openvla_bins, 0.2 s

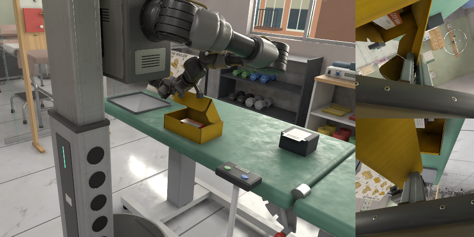R 13 -106 1347, -26 43 87, -68 56 -48, 0. L 30 -103 1417, 76 51 -40, 64 -70 32, 6. Base. Camera 564, 5 -93 -36

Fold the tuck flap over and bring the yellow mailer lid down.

121 142 127 133 130 122 0 123 136 125 148 136 110 0 128 128 128
